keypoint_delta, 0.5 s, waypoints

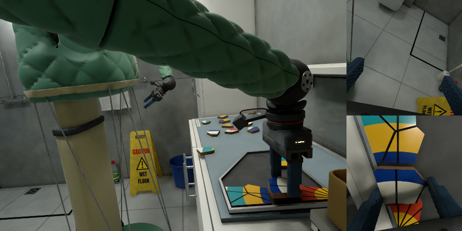R 210 248 400, 0 100 1, 4 -1 100, 64. L -207 182 1369, -84 55 1, -12 -20 97, 110. Camera 305, -2 20 98, 99 11 0

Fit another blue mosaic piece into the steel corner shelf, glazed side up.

R499503501502500509501500490 L501500501499501499499500499
